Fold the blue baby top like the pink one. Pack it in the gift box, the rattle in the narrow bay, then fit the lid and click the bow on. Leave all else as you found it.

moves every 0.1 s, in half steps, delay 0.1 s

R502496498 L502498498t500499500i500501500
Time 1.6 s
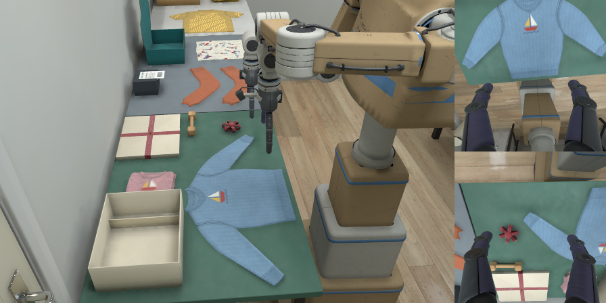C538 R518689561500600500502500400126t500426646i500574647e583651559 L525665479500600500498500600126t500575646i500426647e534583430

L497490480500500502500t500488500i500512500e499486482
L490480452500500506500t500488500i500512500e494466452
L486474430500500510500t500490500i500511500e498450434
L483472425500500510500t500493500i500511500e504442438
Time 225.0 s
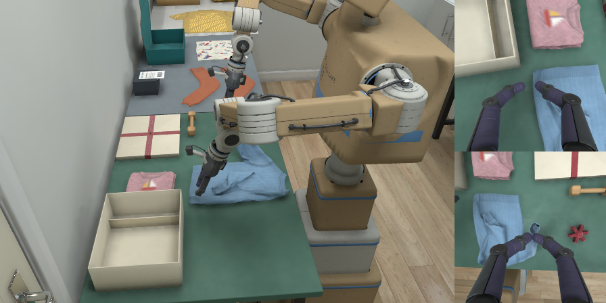C538 R495680535477597491498509600000t500495647i500511647e520593591 L475706467460591508506494600016t500516646i500483646e515615418

R505488478 L516468453500494496500
R505488474500496502500 L516470453500494496500
R507492464498494504500 L518474449500496494500
R506494454496492504500 L520482443500498492500
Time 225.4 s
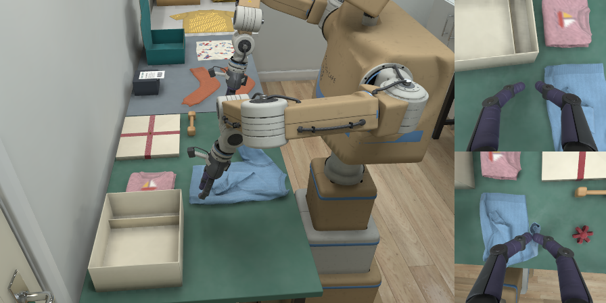C538 R496678530476597490495509599000t500495647i500511647e519592587 L478700457462592506502494600016t500516646i500483646e517610408

R506496448496490504500 L520484441500500492500
R506498448496490504500 L520486443500500492500e516482457
R506498448496490504500 L518486443500500492500
R506496450496490504500 L520486443498500492500
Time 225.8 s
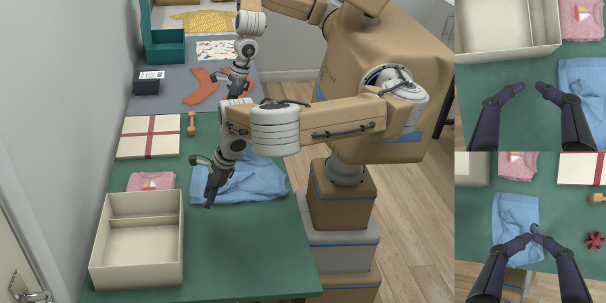C538 R497678519475596486488512599000t500495647i500511647e517593580 L482697445467594506501494600016t500516646i500483646e521606397

R506496452496488504500 L520484443500500492500
R506500450496488504500 L520486443500500492500
R504510446496484504500 L518490443500500494500
R504522442496480504500e493520460 L518494445502500494500
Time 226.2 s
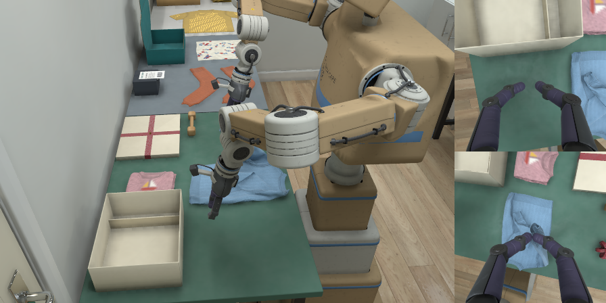C538 R497678508474595481479513597000t500495647i500511647e515593572 L486695432472596506501494600016t500516646i500483646e527603386

R504528442496478506500t500510495i500487495e495518460 L518496447504500492500
R504528442494476506500t500512494i500484493e495526462 L518496447502500494500
R504528442494476506500t500513493i500482492 L518496447502502494500
R504528444496478506500t500515492i500480491 L516496451504502494500
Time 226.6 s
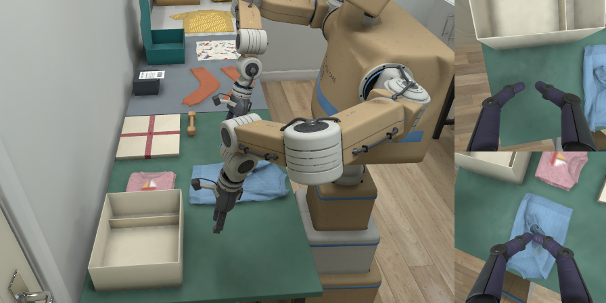C538 R497684494474593475463515592000t500495647i500511647e514597563 L490694420476597508501492600016t500516646i500483646e534603376

R504534446496476508500t500516492i500478490 L513500464504500494500
R504540450496476510500t500518490i500476488 L511504478
R504544454496474512500 L511506486502500496500
R502544454495474514500 L510504488
